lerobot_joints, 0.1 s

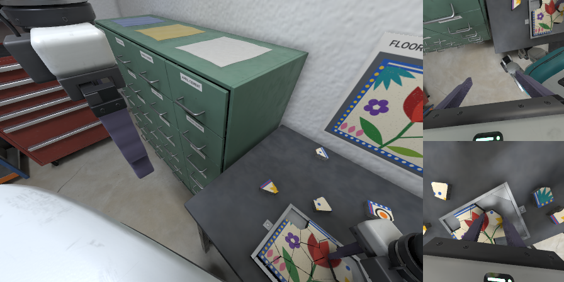R joints 68 65 -79 140 -103 91 134, 290 -230 43, 0 0 -100, -86 -51 0, 53. L joints -4 126 45 131 141 -91 31, 250 240 307, 0 0 -100, -44 -90 0, 128. Torso joints 330. Base. Camera 143 33 500, 63 29 -72, 41 -91 0
{"right_j1.pos": 67.6, "right_j2.pos": 64.6, "right_j3.pos": -79.1, "right_j4.pos": 140.2, "right_j5.pos": -103.5, "right_j6.pos": 91.3, "right_j7.pos": 134.1, "right_grip.pos": 41, "left_j1.pos": -4.1, "left_j2.pos": 125.6, "left_j3.pos": 45.0, "left_j4.pos": 130.6, "left_j5.pos": 141.4, "left_j6.pos": -91.2, "left_j7.pos": 31.1, "left_grip.pos": 100, "t1.pos": 329.8, "forward.pos": 0.0, "left.pos": 0.0, "turn_left.pos": 0.0}

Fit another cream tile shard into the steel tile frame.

{"right_j1.pos": 67.3, "right_j2.pos": 64.3, "right_j3.pos": -79.3, "right_j4.pos": 140.0, "right_j5.pos": -104.1, "right_j6.pos": 91.2, "right_j7.pos": 134.2, "right_grip.pos": 34, "left_j1.pos": -4.2, "left_j2.pos": 125.6, "left_j3.pos": 45.0, "left_j4.pos": 130.6, "left_j5.pos": 141.4, "left_j6.pos": -91.2, "left_j7.pos": 31.1, "left_grip.pos": 100, "t1.pos": 329.8, "forward.pos": -0.1, "left.pos": -0.1, "turn_left.pos": 0.0}
